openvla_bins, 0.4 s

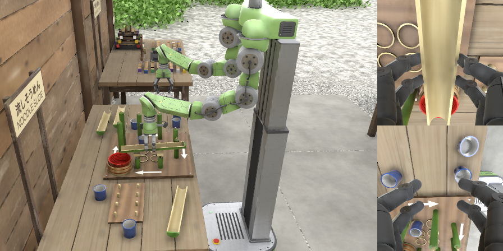R -159 -223 2206, -3 88 47, 100 -1 8, 51, tips 19 -33 147, 18 34 146, -18 34 146, -18 -34 147. L -196 107 1785, -3 88 47, 7 47 -88, 43, tips 19 28 147, 18 -30 146, -18 -31 146, -18 29 146. Base. Camera 1086, 3 -88 -47

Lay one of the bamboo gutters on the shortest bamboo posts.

128 128 128 128 128 128 104 128 128 128 128 128 128 128 128 128 128 128 128 128 138 133 127 129 126 56 128 128 128 128 128 128 128 128 128 128 128 128 128 128 128
